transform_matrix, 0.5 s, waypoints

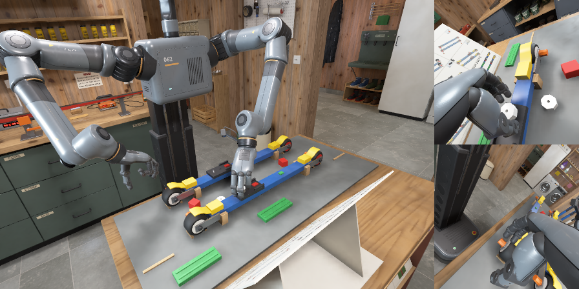R 314 -313 137, 1 1 -100, -20 98 1, 66, tips 17 5 124, 27 88 125, 6 88 125, -13 41 66. L 519 -55 93, -1 -1 -100, -65 76 0, 44, tips 16 -16 124, 26 -77 125, 6 -77 125, -13 -41 66. Base. Camera 1001 -462 576, -74 50 -45, 59 81 -6
right matrix: -0.979 -0.204 0.005 0.314 -0.204 0.979 0.013 -0.313 -0.008 0.012 -1.000 0.137; gripper: 0.066; thumb: 0.017 0.005 0.124; index: 0.027 0.088 0.125; middle: 0.006 0.088 0.125; ring: -0.013 0.041 0.066
left matrix: -0.761 -0.649 -0.010 0.519 -0.649 0.761 -0.012 -0.055 0.015 -0.003 -1.000 0.093; gripper: 0.044; thumb: 0.016 -0.016 0.124; index: 0.026 -0.077 0.125; middle: 0.006 -0.077 0.125; ring: -0.013 -0.041 0.066
base: 0.000 0.000 0.000

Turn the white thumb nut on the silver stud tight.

right matrix: -0.979 -0.204 0.006 0.314 -0.204 0.979 0.014 -0.314 -0.009 0.013 -1.000 0.137; thumb: 0.017 0.006 0.124; index: 0.027 0.087 0.125
left matrix: 0.240 -0.971 0.007 0.523 -0.971 -0.240 -0.002 -0.051 0.004 -0.007 -1.000 0.093; gripper: 0.045; middle: 0.006 -0.078 0.125; ring: -0.013 -0.040 0.066
